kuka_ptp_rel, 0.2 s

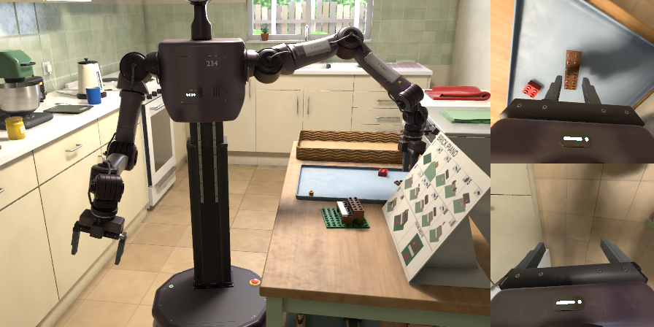R joints 17 11 -3 82 -22 -100 26, 529 -301 -16, -1 -27 -96, 8 96 -27, 110. L joints 31 109 -84 73 -43 30 -16, 153 735 55, 0 -1 -100, 99 10 0, 39. Torso joints 733. Base. Camera 1653 50 623, -94 6 -33, 6 100 -2

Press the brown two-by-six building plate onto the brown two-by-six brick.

L: PTP_REL {A1 -0.35, A2 -0.44, A3 0.03, A4 -0.80, A5 0.15, A6 0.38, A7 -0.78}
